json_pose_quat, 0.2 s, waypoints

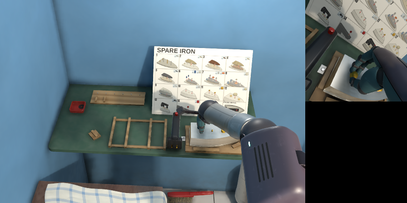R 453 -207 918, 0 1 -100, 66 -75 -1, 9, tips 14 34 124, 24 57 125, 6 59 125, -10 43 56, -22 42 51. Base. Camera -202 623 2014, 56 -48 -67, -66 -75 0
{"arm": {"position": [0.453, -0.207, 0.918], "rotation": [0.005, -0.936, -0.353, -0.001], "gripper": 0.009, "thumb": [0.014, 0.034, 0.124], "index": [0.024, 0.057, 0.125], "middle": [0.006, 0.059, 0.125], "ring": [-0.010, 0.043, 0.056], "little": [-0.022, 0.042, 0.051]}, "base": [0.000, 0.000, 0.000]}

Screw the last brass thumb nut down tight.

{"arm": {"position": [0.453, -0.208, 0.919], "rotation": [0.001, -0.998, 0.057, 0.001], "gripper": 0.000, "thumb": [0.020, 0.046, 0.120], "index": [0.023, 0.051, 0.123], "middle": [0.006, 0.051, 0.122], "little": [-0.021, 0.042, 0.051]}}
